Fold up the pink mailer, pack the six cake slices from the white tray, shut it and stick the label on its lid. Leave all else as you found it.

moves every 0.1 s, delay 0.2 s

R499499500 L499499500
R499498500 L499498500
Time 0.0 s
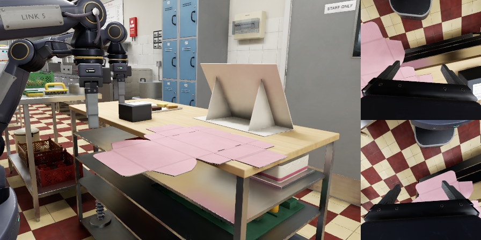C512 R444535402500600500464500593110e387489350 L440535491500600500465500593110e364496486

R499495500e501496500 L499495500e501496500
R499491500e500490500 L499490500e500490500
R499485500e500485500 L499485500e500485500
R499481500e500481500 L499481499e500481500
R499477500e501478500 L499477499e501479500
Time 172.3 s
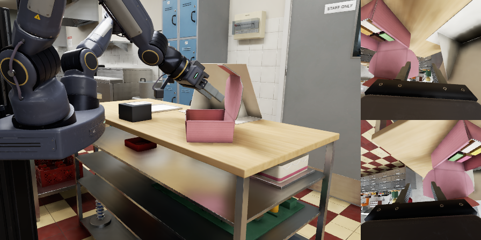C512 R522526447575558532461500592053e440434390 L525526553573558464544500590053e415453589

R507498506e507504501 L506498493
R515496513e513506504 L514496485
R523496520e519508509 L523495478
R527495523500499500500e521508516 L528495475
R530499524 L530499475
R530504522 L530504476
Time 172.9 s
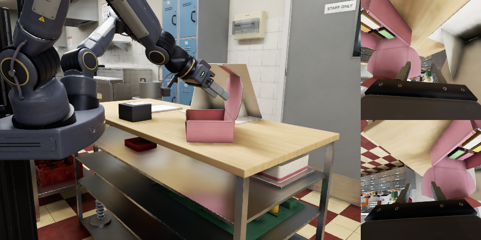C512 R527525452575558532461500592053e445437392 L530525548573558464544500590053e421452586

R525509516 L525509483
R518510511 L518510488
R510506507 L508506492
R502502507 L501502491
R494499506 L494498493
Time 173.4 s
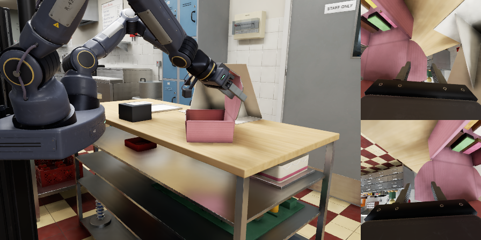C512 R541528462575558533460500592053e456442400 L544528538573558464544500590053e436454579

R488498506 L488498493
R483498505 L483498494
R479497508 L480498492500501500500
R478497511 L479498488
R480497514 L480498485
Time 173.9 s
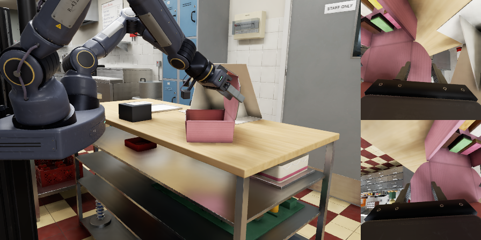C512 R539528464575558532461500592054e456442401 L541528535574558465543500590054e435452578

R482498516e498495510 L482498483
R483499517e499496512 L483499483
R486500516 L486500483
R489500516500498500500 L488500483500502500500
R491500517500496500500 L491500482500504500500
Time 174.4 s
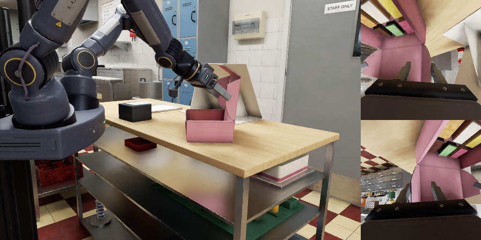C512 R530527470575558532461500592054e455440404 L532527530574558464544500590054e430449578

R493500518500495500500 L493500481500505500500
R496499519500494500500 L496500480500506500500
R500500518500494500500 L499499480500506500500
R503500516500494500500 L502500482500506500500
R504500512500495500500 L504500486500505500500
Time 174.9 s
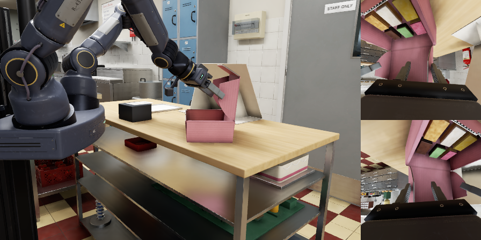C512 R526528479573558536455501589054e456440407 L528528521572557460549500587053e431448577

R500499499501500500500 L500499499500501500500
R495499485501505500500 L495498513499496500500
R495498476500507500500 L496498523499493500500
R499498475500507500500e492494494 L500498525500492500500
R495493477500505500500 L495494522
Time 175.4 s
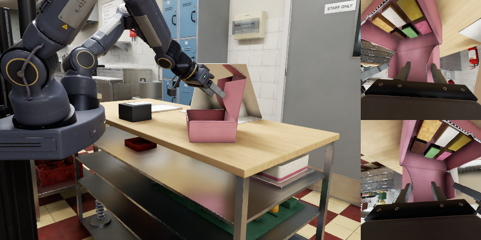C512 R527528481572558538453500588054e457441407 L528528519570558458551500586053e432448577

R487488482499502500500 L487488517502498500500
R484484482493499499500 L484483517507502499500
R488483479486496497500 L489482519514504497500
R496483475474492496500 L496484524525508495500
R501483471465489495500 L502484527535511494500
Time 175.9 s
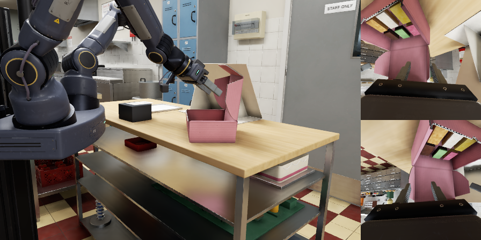C512 R523524471575559532459504591053e449435404 L524524529573559465546496589053e423444577

R504483472462488494500 L505483528538511493500
R505486475464490494500e484490519 L506485524535510493500
R507487477466490494500e491494516 L506487521534510494500
R514489486463485495500 L514488514537515495500
R525493497460477497500 L525490501540523496500
